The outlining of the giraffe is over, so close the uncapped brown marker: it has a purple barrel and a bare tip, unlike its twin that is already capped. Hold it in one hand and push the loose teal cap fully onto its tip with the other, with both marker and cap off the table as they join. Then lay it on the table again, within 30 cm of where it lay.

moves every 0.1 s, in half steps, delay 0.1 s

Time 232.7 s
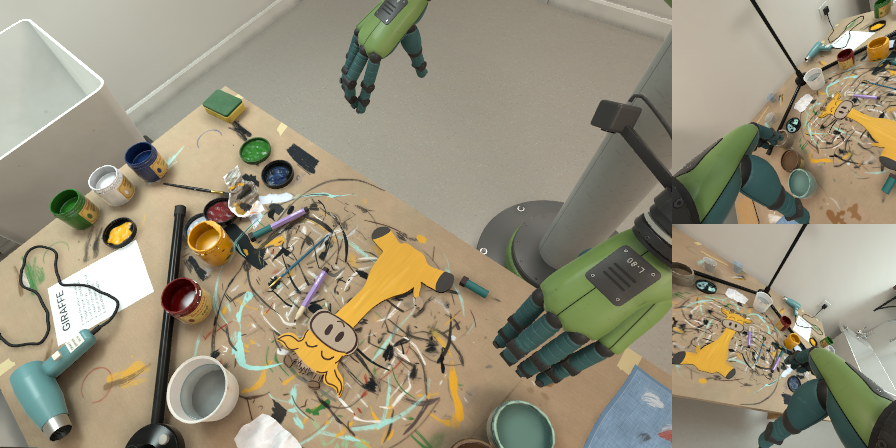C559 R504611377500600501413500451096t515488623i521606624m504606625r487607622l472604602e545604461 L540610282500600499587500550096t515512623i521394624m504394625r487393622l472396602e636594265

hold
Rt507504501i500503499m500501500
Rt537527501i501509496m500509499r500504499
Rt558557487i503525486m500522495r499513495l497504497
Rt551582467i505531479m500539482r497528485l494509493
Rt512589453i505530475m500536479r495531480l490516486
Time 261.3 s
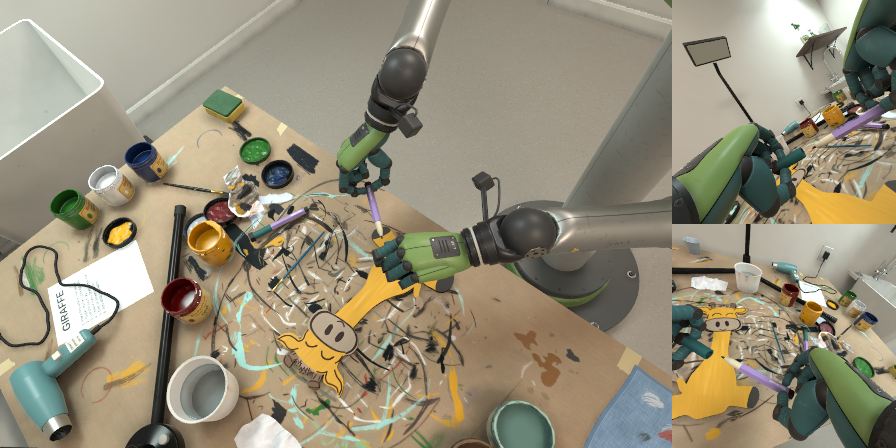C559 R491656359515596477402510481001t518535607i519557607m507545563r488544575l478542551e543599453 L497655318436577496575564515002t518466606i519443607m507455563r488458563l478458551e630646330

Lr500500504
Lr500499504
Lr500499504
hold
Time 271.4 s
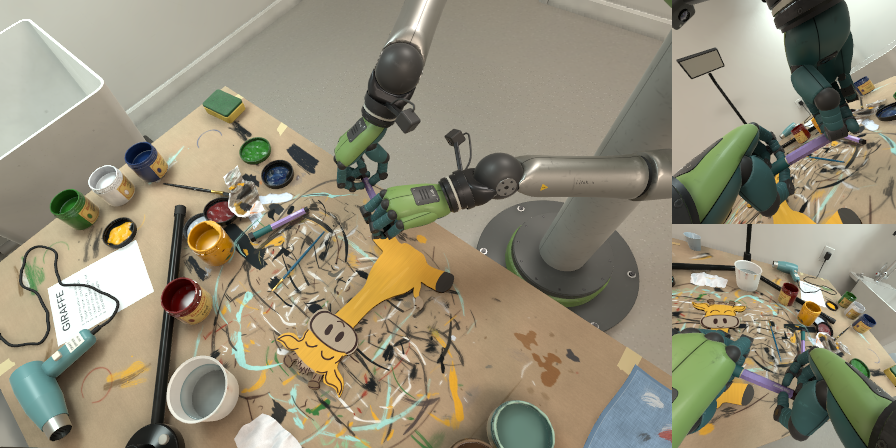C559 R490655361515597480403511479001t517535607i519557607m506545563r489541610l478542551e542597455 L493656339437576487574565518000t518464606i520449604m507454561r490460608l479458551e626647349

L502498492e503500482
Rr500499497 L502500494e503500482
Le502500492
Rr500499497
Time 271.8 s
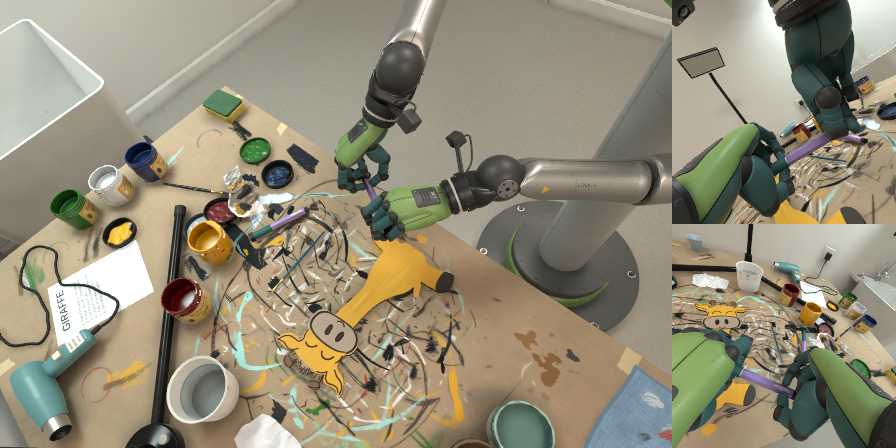C559 R491655361515597480403511478001t517534607i519557607m506545563r489541610l478542551e542597454 L493656337437576487574565518000t518464606i520449604m507454561r490460608l479458551e626647346

Rr500498497 L500498500
Rr500498498 Lt498499505i500498504r501493506
Rr500498499 Lt496495507i498491506r501490507
Li500491506r500490507
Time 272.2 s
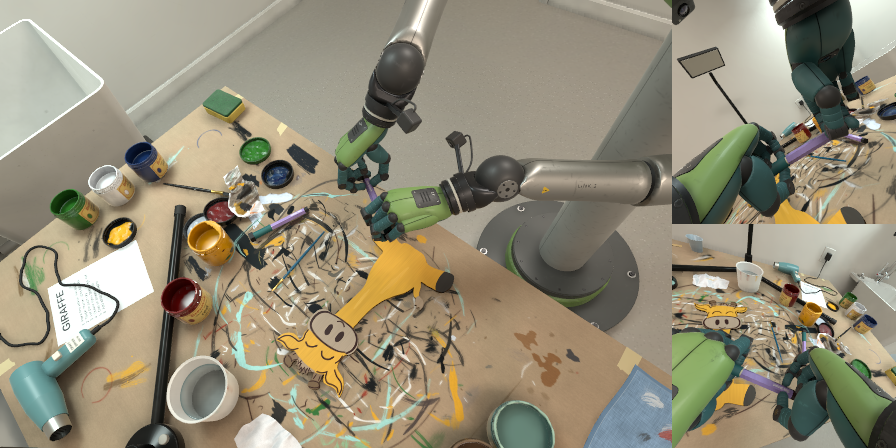C559 R491655361515597479403511478001t517534607i519557607m506545563r490540606l478542551e542597454 L493656337437576487574565519000t518464607i520449605m507454561r490458609l479458551e626647346

Rr500501503 Li500493504r499490506
Rr500502504 Li501501502r499494504
Rr500502502 Li501506501r499496503
Li501506501r499498503
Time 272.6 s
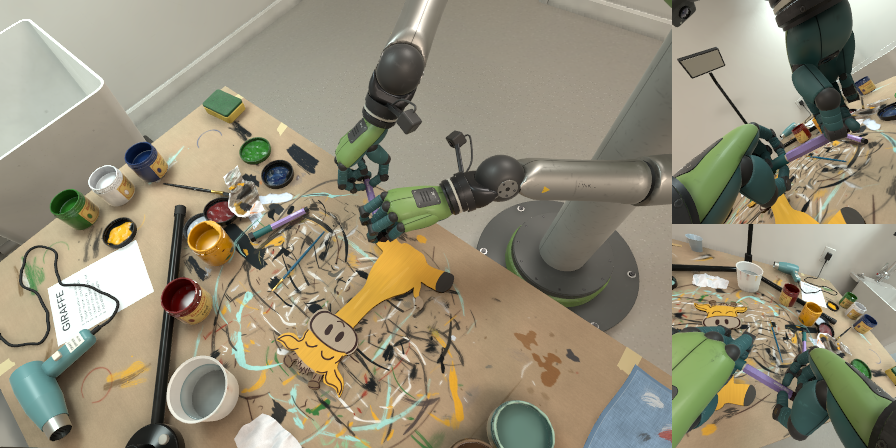C559 R491655361515597480403511479001t518535607i519557607m506545563r490540609l478542551e542597454 L493655337437576487574565519000t514459613i520441611m507455563r490446618l479458551e626647346

Rr500501499 Li500506500
Li500506500r499498502
Li499506500r499499501
Li500503501
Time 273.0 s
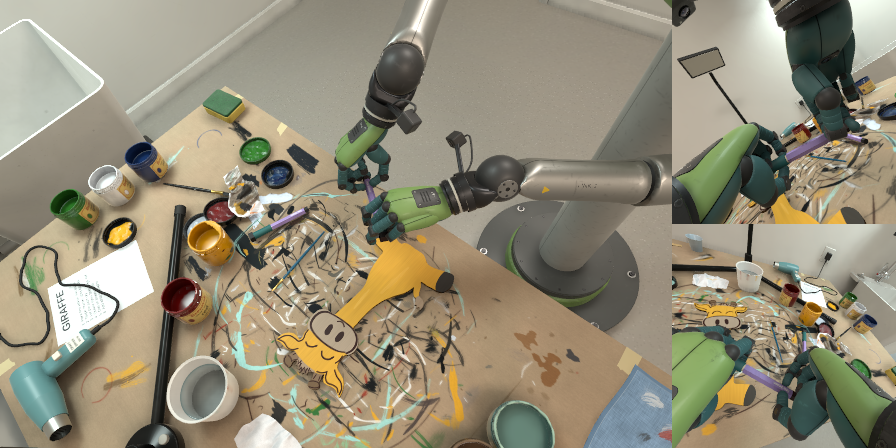C559 R491655361515597480403511478001t518535607i519557607m506545563r490541608l478542551e542597454 L493655337437576487574565519000t514459613i521448612m507455563r489443621l479458551e626647346

Li500499502
Li500498503
Lt494512508i500506500
Lt495514508i500498503
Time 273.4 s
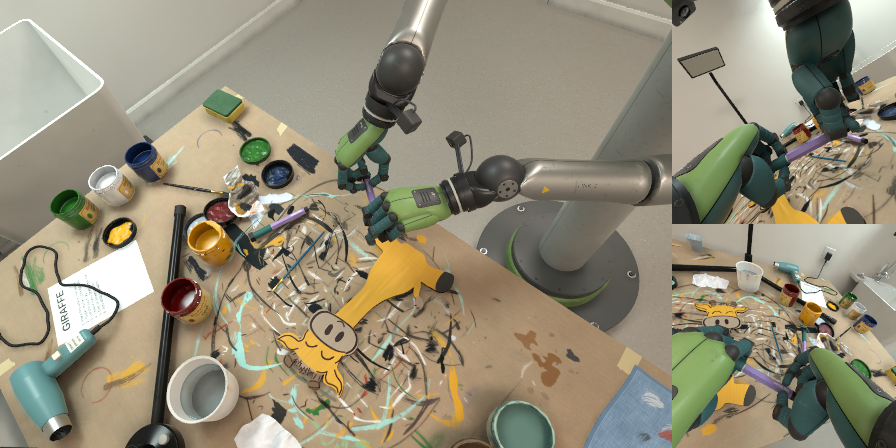C559 R491655361515597480403511478001t518535607i519557607m506545563r490541608l478542551e542597454 L493655337437576487574565519000t514460614i521448615m507455563r488442622l479458551e626647346

Lt497514507i500496503
Lt500509503i500490505
Lt500506502i500494503
Li500497502
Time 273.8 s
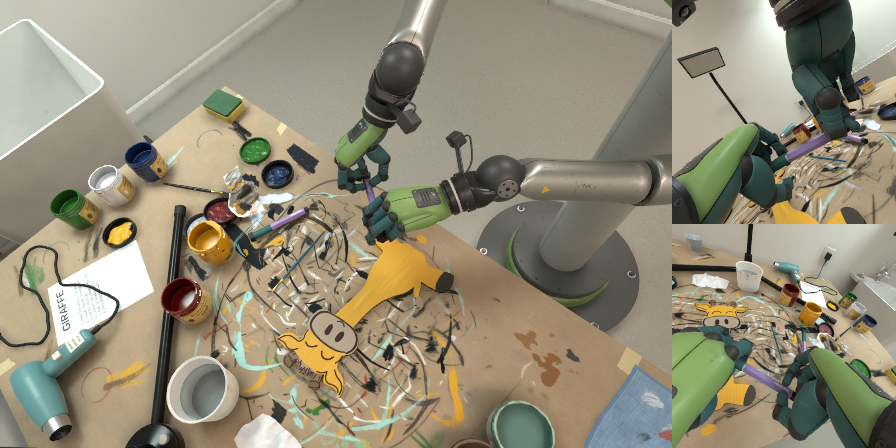C559 R491655361515597480403511479001t518535607i519557607m506545563r490541608l478542551e542597454 L493655337437576487574565519010t510475622i521445619m507455563r488442622l479458551e626647346

Lt499503501i500498502
hold
Lt500501500i500498502
Li500498502
Li500497502
Li500497502
Li500497501
L501500498i500498501
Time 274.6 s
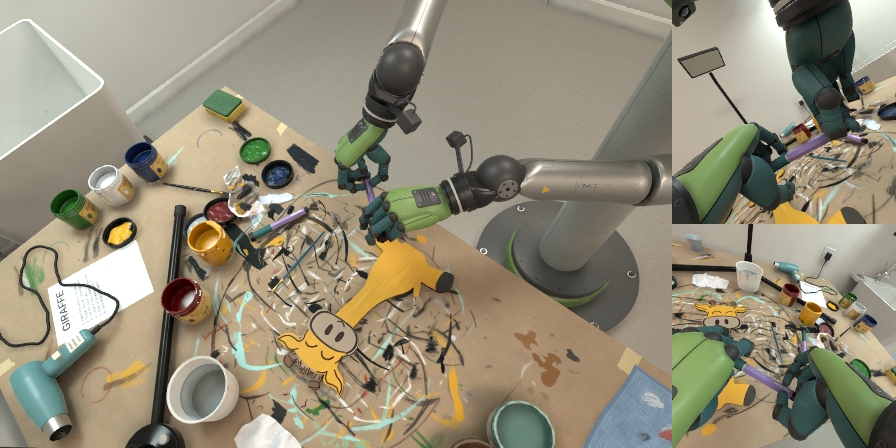C559 R491655361515597480403511479001t518535607i519557607m506545563r490541608l478542551e542597454 L493655337437576487574565519018t509479623i521437625m507455563r488442622l479458551e626647346

L503498488496502499500e503500474
L504494478492502498500e503498447
L503494474492502498500e501496440
L504494476494504498500e503496449
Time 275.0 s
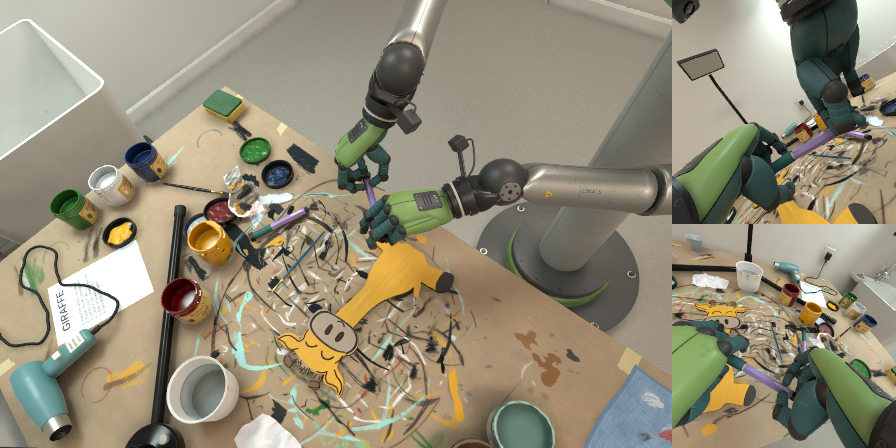C559 R491655361515597480403511479001t518535607i519557607m506545563r490541608l478542551e542597454 L494655334437576485575565516019t509479623i521435625m507455563r488442622l479458551e626647341

L504496485496502499500e504498470
L502500494
hold
hold
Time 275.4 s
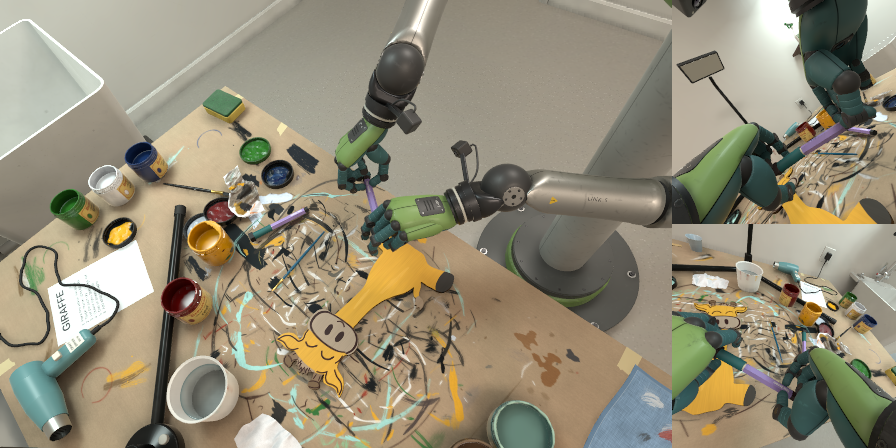C559 R491655361515597480403511479001t518535607i519557607m506545563r490541608l478542551e542597454 L494654332437576484575565513019t509479623i521435625m507455563r488442622l479458551e627647334

Lt504509500i498486499m500502512r501513489l500503509
L500500500t506510495i495483487r503522460
Lt506505487i495489482r502514446l500502507
Lt504499484i498498485r501503459
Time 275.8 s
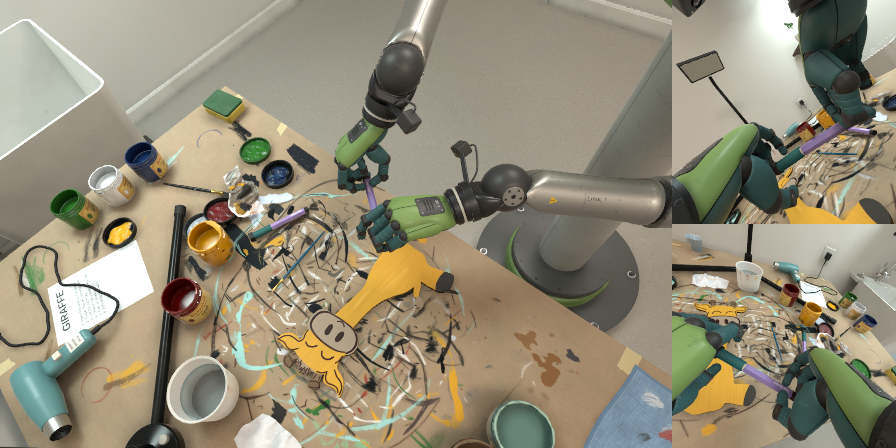C559 R491655361515597480403511479001t518535607i519557607m506545563r490541608l478542551e542597454 L494654332437576484575565513031t513486621i517423619m507457573r490462595l479461559e627647334

Lt502496487i500507493
Lt501492494i501510499
Lt501490498i501505500
Lt500495500i500504500
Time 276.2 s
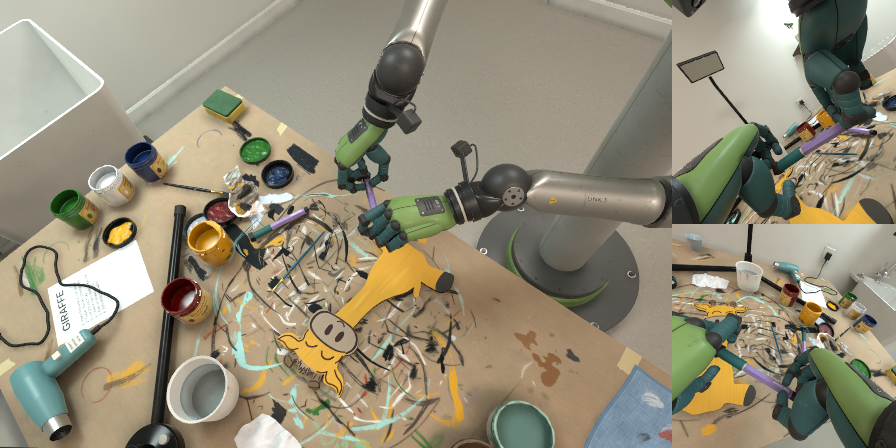C559 R491655361515597480403511479001t518535607i519557607m506545563r490541608l478542551e542597454 L494654332437576484575565513022t517480607i517430608m507457574r490460567l479461559e627647334

Lt500499500i500502500
Lt500501500
Lt500498500
Lt500499499i500502499
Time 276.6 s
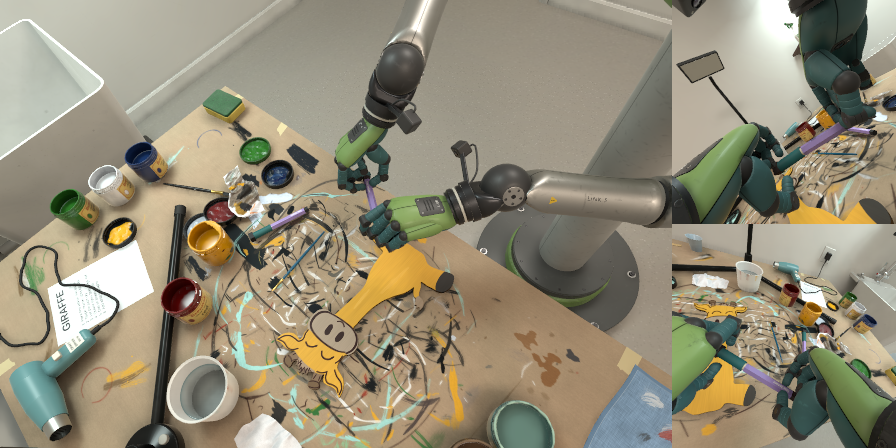C559 R491655361515597480403511479001t518535607i519557607m506545563r490541608l478542551e542597454 L494654332437576484575565513016t517476607i517433608m507457574r490460567l479461559e627647334

Lt500497498i501504498m500500498r500499498l500500499
Lt500500499i500501500m499500500r500500499l501500500
Lt501499501i500498501
Lm500500501r500500501l500500501
Lt500499501
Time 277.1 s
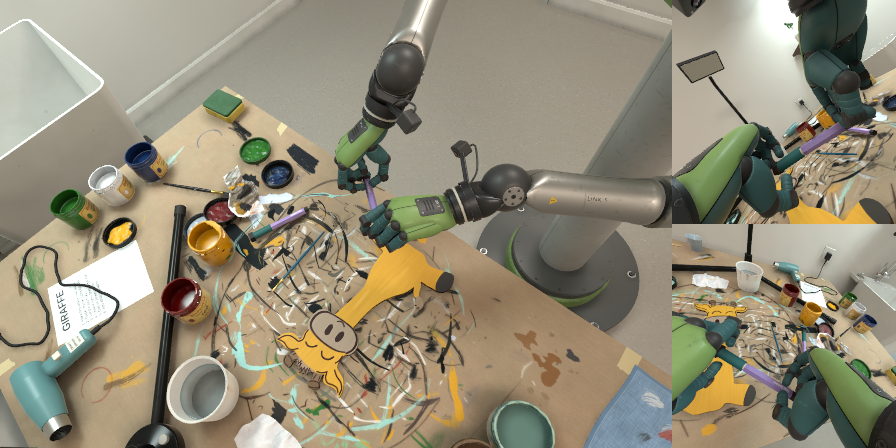C559 R491655361515597480403511479001t518535607i519557607m506545563r490541608l478542551e542597454 L494654332437576484575565513014t517474606i517433608m506457574r490460566l479461559e627647334

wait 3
Lt500495500i500505500
hold
Li500505500
Li501505500
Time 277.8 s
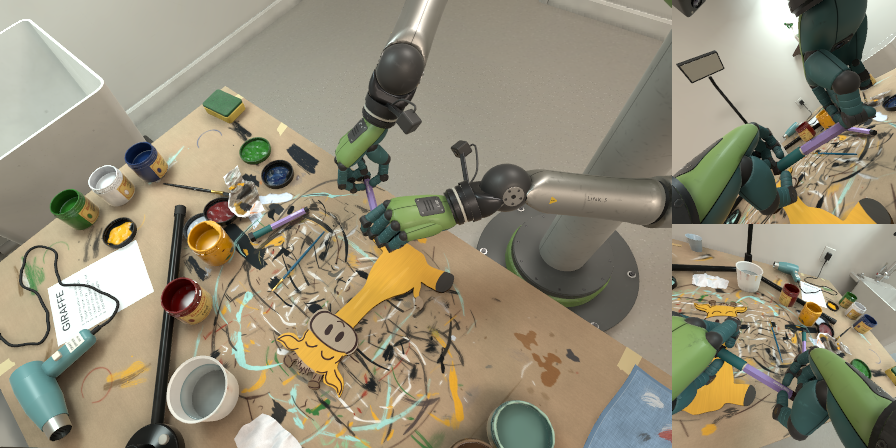C559 R491655361515597480403511479001t518535607i519557607m506545563r490541608l478542551e542597454 L494654332437576484575565513008t517470607i518436608m506457574r490460566l478461560e627647334

Li501505500
Lt501499500i501505500
Lt500497500i500506500
Lt500498498i500503498
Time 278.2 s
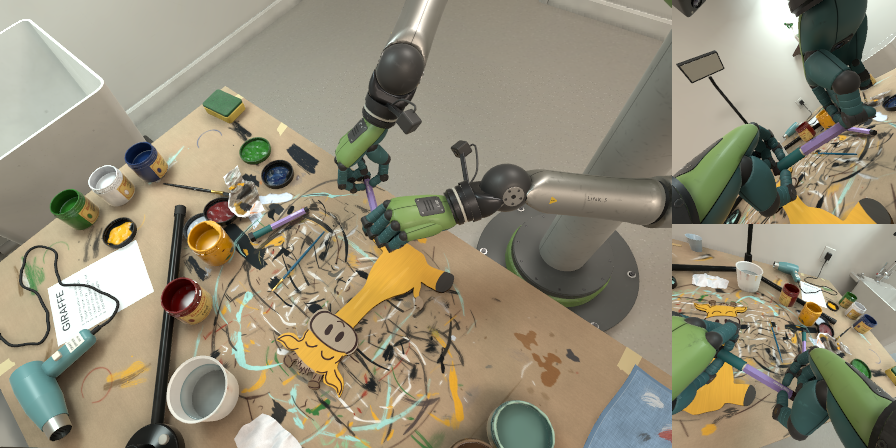C559 R491655361515597480403511479001t518535607i519557607m506545563r490541608l478542551e542597454 L494654331437576484575565513005t517469607i519441609m506457574r490460566l478461560e627647334

Lt500493496i501507495m500500497r500500497l501499498
Lt502488493i503511492
Lt502487494i503512493m500500497r500500497l501500497
Lt502487494i502513493m500500497r500500497l501500497
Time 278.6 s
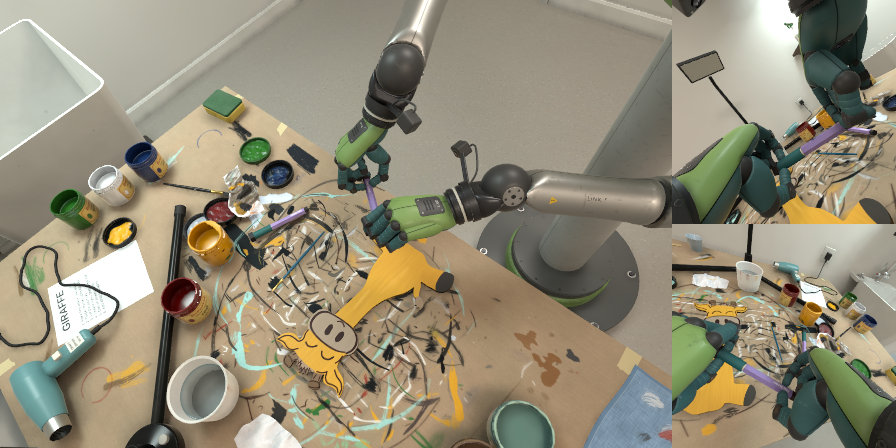C559 R491655361515597480403511479001t518535607i519557607m506545563r490541608l478542551e542597454 L494654331437576484575565513002t518467605i520442607m506457571r490460564l479460558e627647334

Lt501487494m500500497r500500497
Lm500500497r500500497l500500498
Lm500500497r500500497l500500498
hold
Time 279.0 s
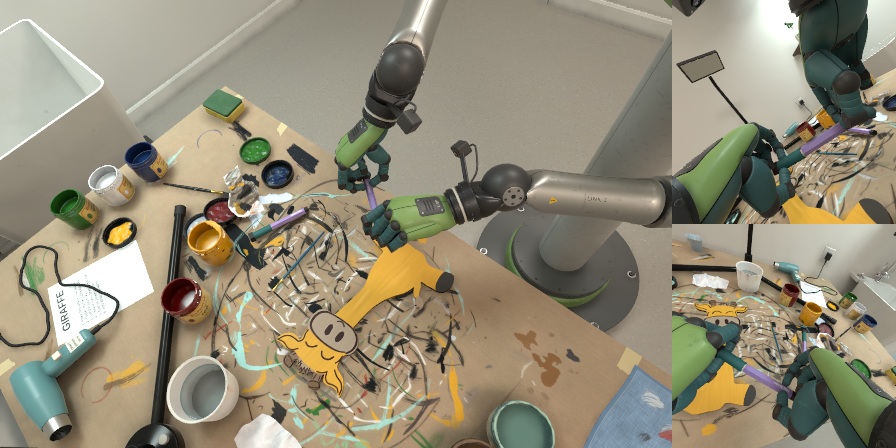C559 R491655361515597480403511478001t518535607i519557607m506545563r490541608l478542551e542597454 L494654332437576484575565513001t517466606i520442608m506457568r490460561l479460555e626647334

Lm500500497r500499497l500499498
hold
hold
Lt503487493m500500498r499501505l500500499
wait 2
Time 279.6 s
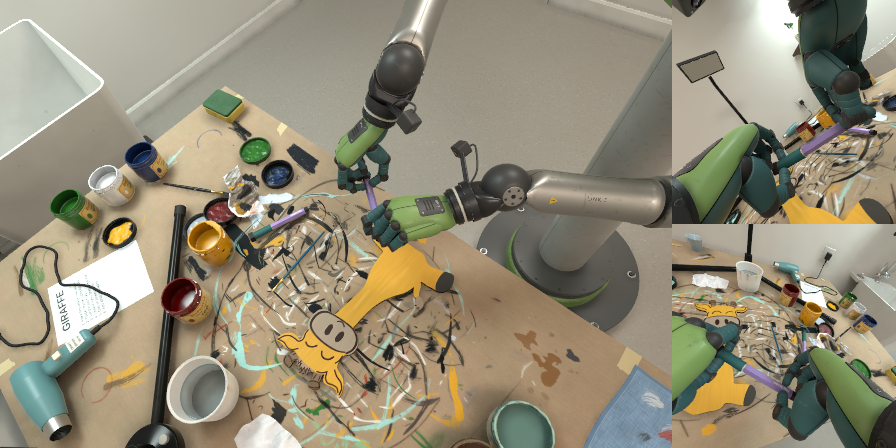C559 R491655361515597480403511479001t518535607i519557607m506545563r490541608l478542551e542597454 L494654332437576484575565513001t517466606i520442608m507457564r490459558l479459553e627647334

Lr498500505
Lr498500505
Lr498500506
Lr499499506
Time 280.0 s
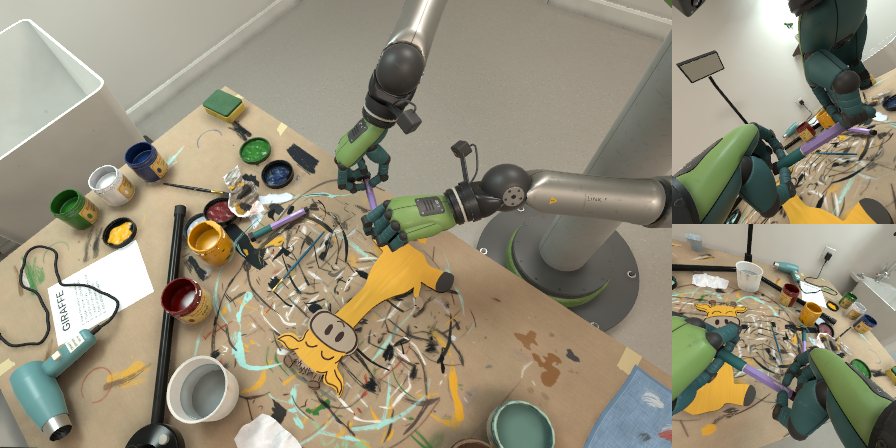C559 R491655361515597480403511479001t518535607i519557607m506545563r490541608l478542551e542597454 L494654331437576484575565513001t518466606i520442608m507457563r488461565l478460552e627647334

Lr500499506
Lr500499506
Lr500498506
Lr500498506
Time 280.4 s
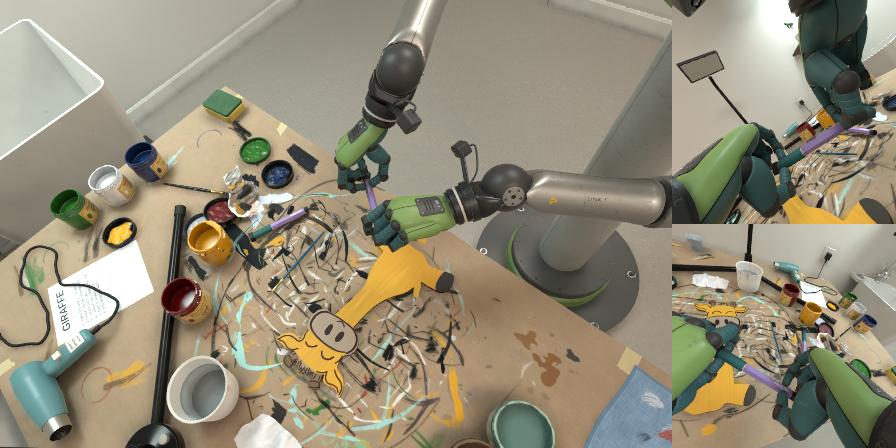C559 R491655361515597480403511479001t518535607i519557607m506545563r490541608l478542551e542597454 L494654331437576484575565513001t518466606i520442608m507457563r488460572l478460552e627647334

hold
Lr502504499
Lr501503501
Lr501502502
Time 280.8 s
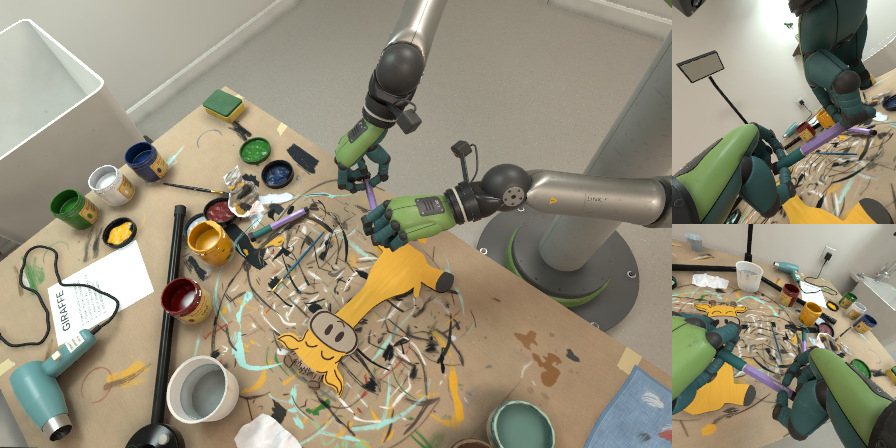C559 R491655361515597480403511479001t518535607i519557607m506545563r490541608l478542551e542597454 L494654331437576484575565513001t518466606i520442608m507457563r488459578l479460552e627647334

Lr501500504
Lr501500504
hold
Lr500501503
hold
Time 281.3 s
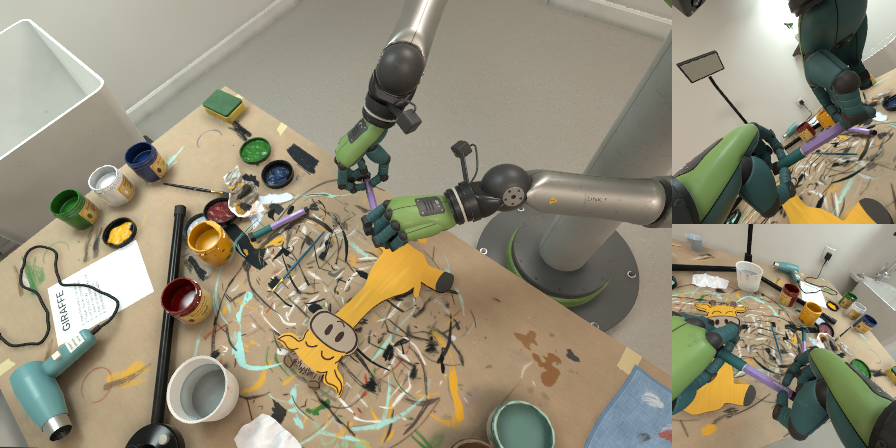C559 R491655361515597480403511479001t518535607i519557607m506545563r490541608l478542551e542597454 L494654332437576484575565513001t518466606i520442608m507457563r490462583l479460552e627647334

hold
hold
Lr500502502
hold
hold
Lr500501503
hold
Lr500500503
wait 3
Lr500500503
hold
Lr500500503
Lr500500503
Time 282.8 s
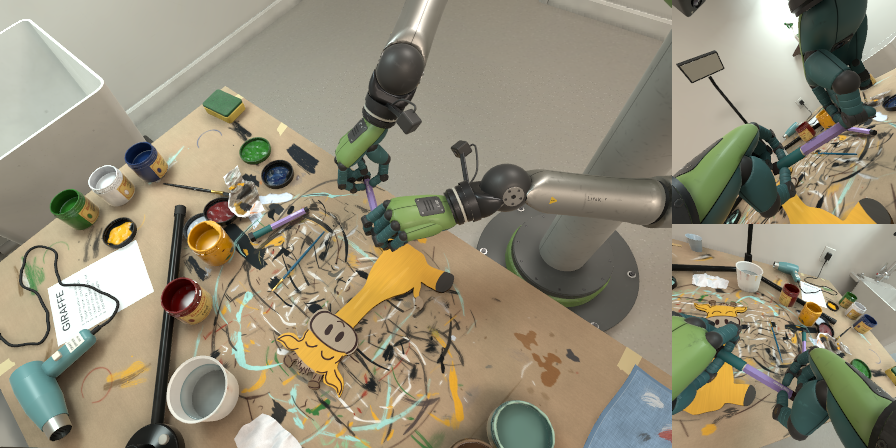C559 R491655361515597480403511479001t518535607i519557607m506545563r490541608l478542551e542597454 L494654331437576484575565513001t518466606i520442608m507457563r490464593l479460552e627647334

Lr500500503
Lr500500503
hold
hold
hold
Lr500499503
hold
Lr500499503
Lr500500503
Lr500500503
Lr500500503
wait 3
L498500506
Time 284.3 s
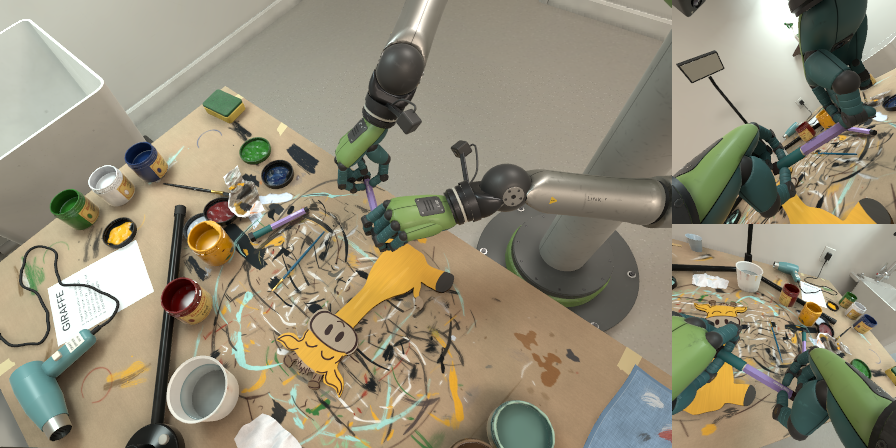C559 R491655361515597480403511479001t518535607i519557607m506545563r490541608l478542551e542597454 L494654332437576484575565513001t518466606i520442608m507457563r490463603l479460552e627647334

L498500514e499500498
L497500518e497498495
Rr500499500 L497500520e497498497
Rr500499501 L496500522e496500501
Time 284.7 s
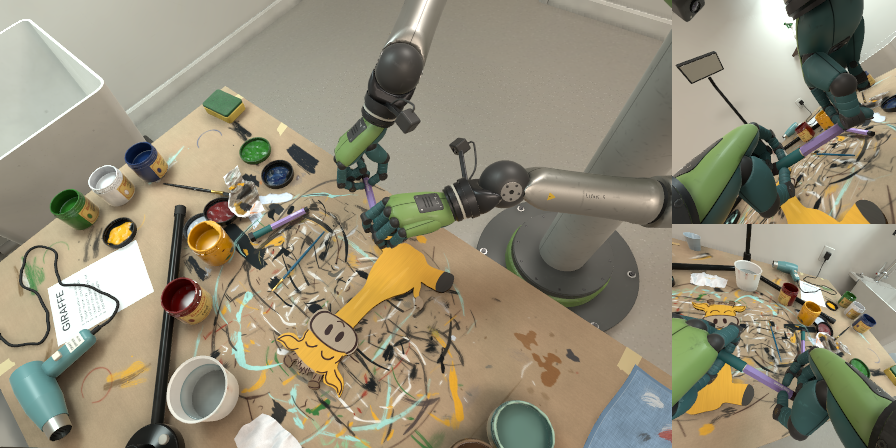C559 R490655361515597480403511479001t518535607i519557607m506545563r490541608l478542551e542597455 L494654333438576484575564514001t517466606i520442608m507457563r490463603l479460552e626646334

Rr500498501 L496500522e495500503
L496500524i501508496r500498504e494498500
L495500526r500497504e494498500
Li501509495r499497504e497500505
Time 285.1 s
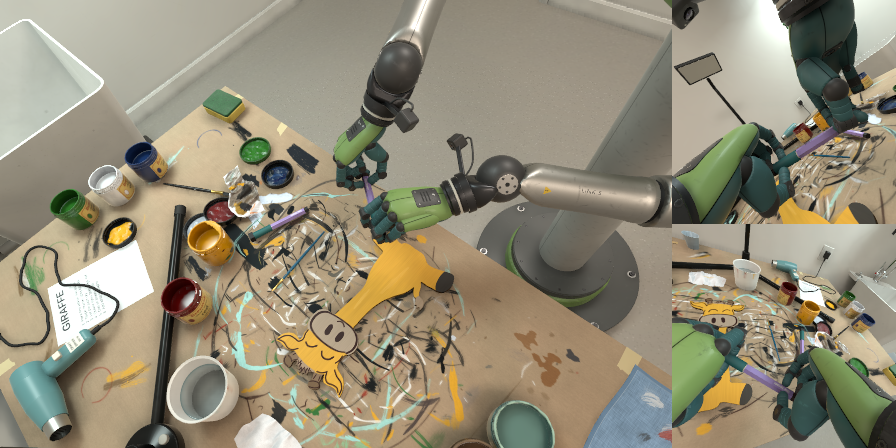C559 R490655362515597480403511479001t518535607i519557607m506545563r490539609l478542551e542597455 L493655336438576483575564514001t517465605i519441609m507457563r490462605l479460552e625646333

Lt503489494r499496504
Lt502491495
Rr500502500 Li501509495
Rr500504500
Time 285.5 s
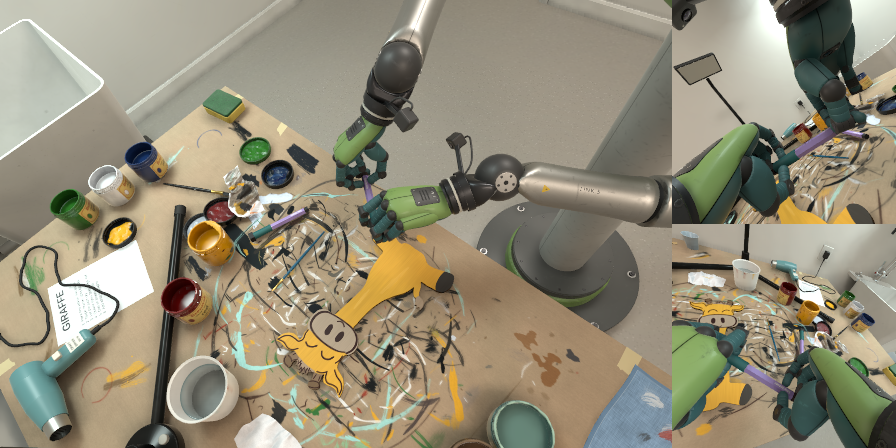C559 R490655362515597480403511479001t518535607i519557607m506544563r490538608l478542551e542597455 L493655336438576484575564514000t517463605i519440610m507457563r490460607l479460552e625646332

Rr500506501 L500498508
Rr499507502 L502496499e501496480
Rr499507504 L502496492e500494467
Rt501504498r499506505 L501498488e500494469
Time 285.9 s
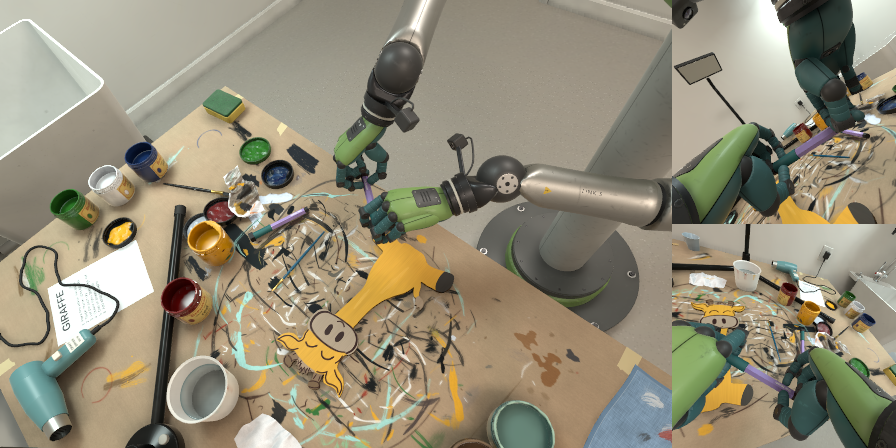C559 R490655362515597479403511479000t517536606i519558607m506545563r489542607l478542551e542598455 L493654335437576484575565513000t518463604i519439610m507457563r490459608l479460552e625646331

L503498488i501508496
L503498488r500499501
Rr501493497 Lr500498502
Rr501493497 L500502494
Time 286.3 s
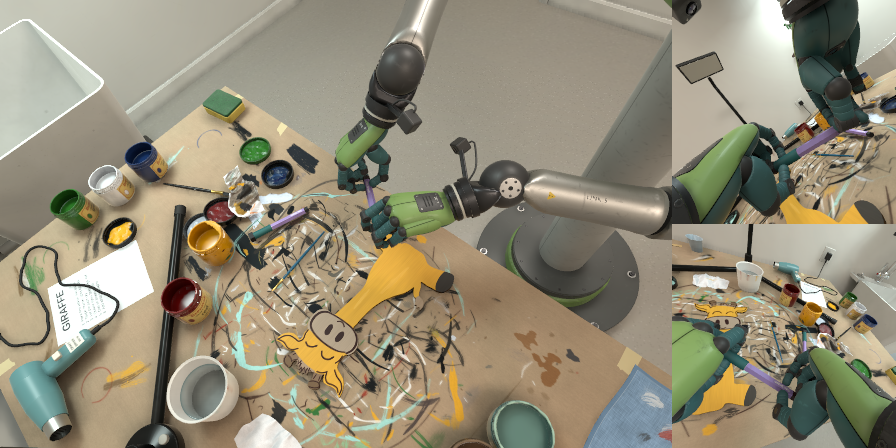C559 R491655360515597479403511478001t519536606i519558607m506545563r489546611l478542551e542597454 L494654333437576484575565513000t518463604i520439610m507457563r489458610l479460552e625645326

Rr501493497
Rr501493496
Rt499501500i500499500m500499511r501492484l501497509 Lt500494497i500506497
Rt499504498i500496498m500499510r500500462l501498508 Lt500498499i500502499
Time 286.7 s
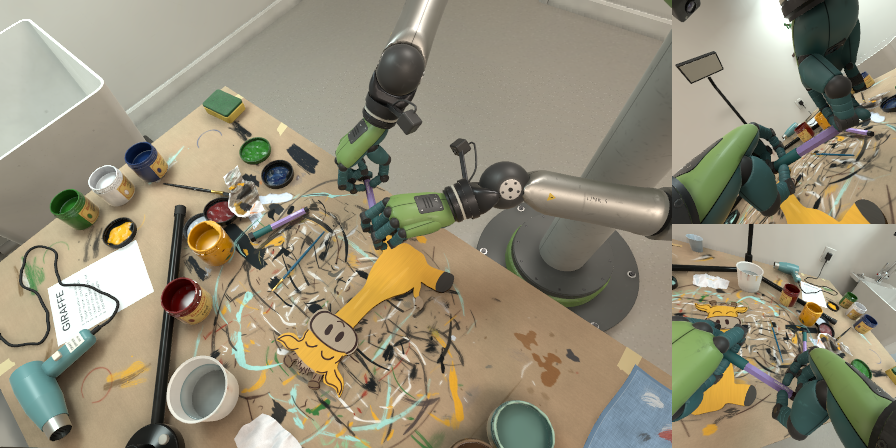C559 R491655360515597480403511478001t519535606i519558607m506545563r490536606l478542551e542597454 L494654333437576484575565513000t519463604i520439610m507457563r489457611l479460552e625645326

Rt499508496i501493496m500500505r500506462l501499504 Lt500501500i500499500
Rt500512493i502488493m500500497r499508475l500501498 Lt500502500i500499500
Rt501514492i503487492m500500497 Lt500502500i500499500
Rt501513493i503488493m500500497r500500497l500500498 Lt500503501i500498499
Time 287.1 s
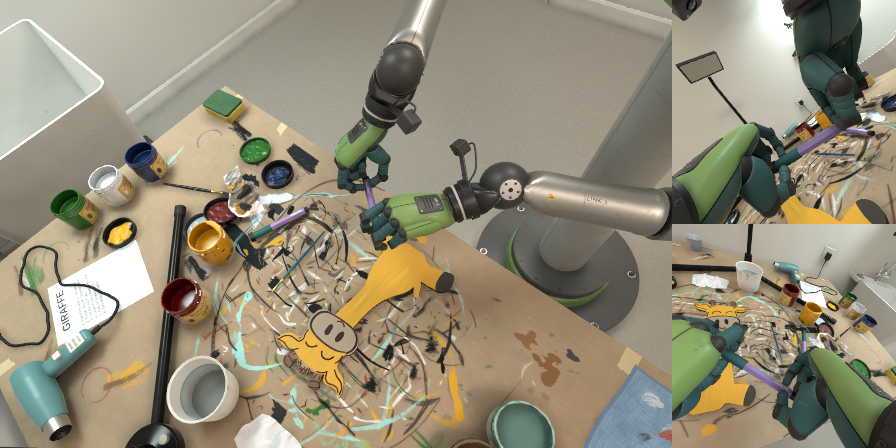C559 R491655361515597480403511479000t518536606i518558608m507544569r490539565l479540556e542597454 L494654332437576484575565513003t519465604i520437610m507457563r489457611l479460552e625645326

Rt500508496i501492496m500500497r500500497l500501498 Lt499507501i499494499m500500503r500507485l500501502
Rt499506497i500493497r500500497l500501498 Lt498512502i498491498r501509471l500501505
Rt499508496i497491494m500500497r500500497l500501498 Li497493499m500500509r501505466
Rt501506497i501493496m500500497r500500497l500501498 Lm500500507r501499475l500501505
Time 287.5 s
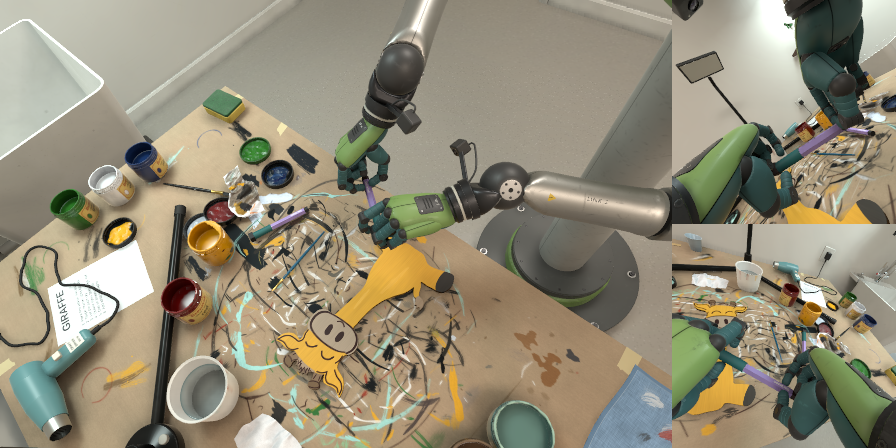C559 R491655361515597480403511479000t517536606i518558608m507543566r490539562l479541553e542597454 L494654332437576484575565513016t517474606i519430608m507457566r490465589l479461555e625645325

Rm500501498l500501498 Lm500500507r500496485l500500503
Rm500501498r500501497 Lr500498494
Lr500499496l500500501
Lr500498497
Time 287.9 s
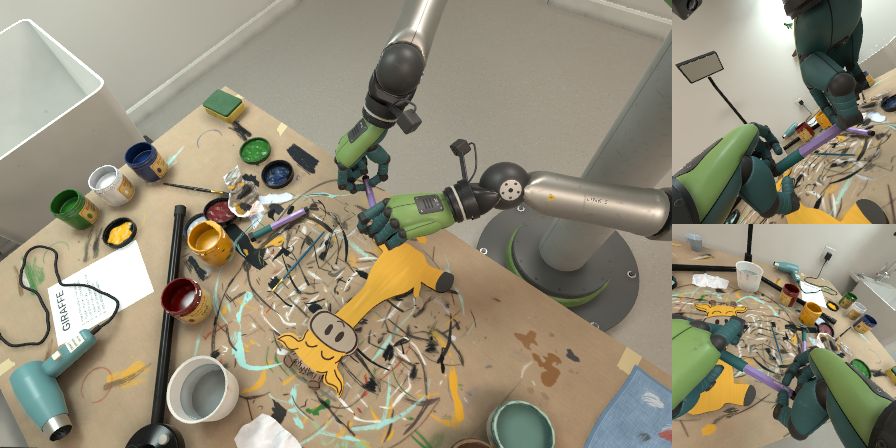C559 R491655361515597480403511479000t518536606i519558608m507544563r490539559l478542551e542597454 L494654333437576484575565513020t517478606i517428608m507457574r490462569l479461559e625645325

hold
Rr500501499 Lr500499499
L502496501r500500499
L514484495
Rr500501499 L528472487
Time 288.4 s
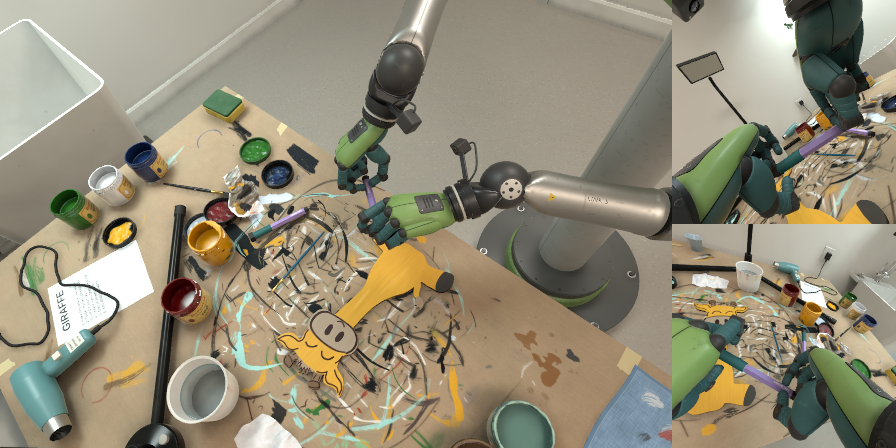C559 R491655361515597480403511479000t518536606i519558608m507545563r490541557l478542551e542597454 L494653333437576484575565513020t517478606i517428608m507457574r490460566l479461559e625645325

L541462469502502494500
L547456452503502488500
R494504500499504502500t502506497r499502499 L552456435505500483500
R489506503501510504500 L552462427506500479500
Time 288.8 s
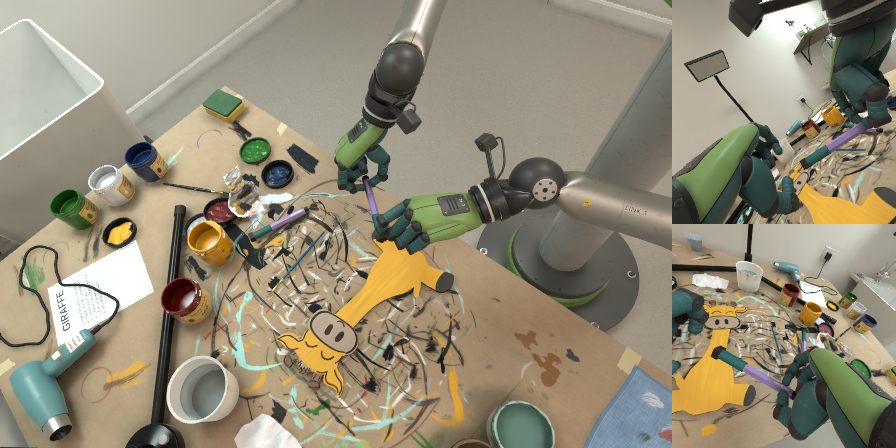C559 R491655361515597479403510479000t518536606i519558608m507545563r490541557l478542551e542597454 L504645325441580486579560514020t517478606i517428608m507457574r490460566l479461559e631642314

R484510506500516506500 L549464422506500477500
R480512507500518506500 L550462420507500475500e520436400
R473518509502522509500 L549462422507500475500
R471528509504526509500 L550462418508500475500
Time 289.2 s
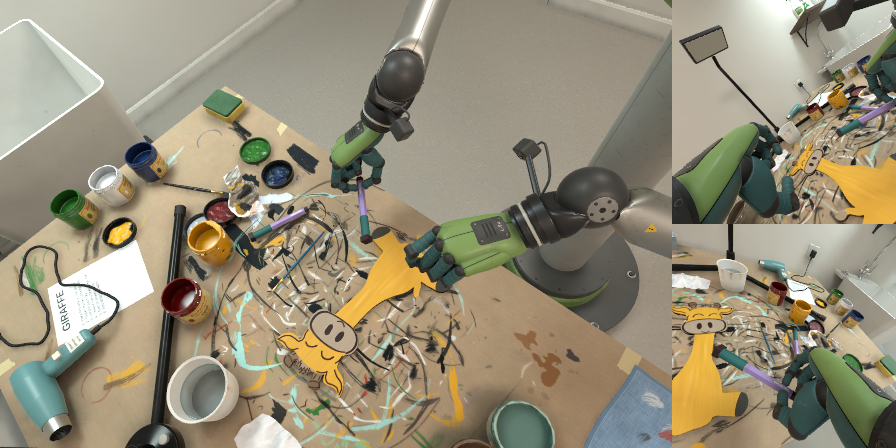C559 R486657362508597478401506491000t518536606i519558608m507545562r490543556l478542551e543599453 L515637308456589489588545516020t517478606i517428608m507457574r490460566l479461559e635631294

R475550508502524509500t501507496i501493495 L547466423508500477500
R480570507502518507500i501494496e516524469 L543470431506500479500
R487574503501510504500t501508496i501492495e516522469 L532478446505500483500
R496568501t502510495i502491495 L525482461503500488500
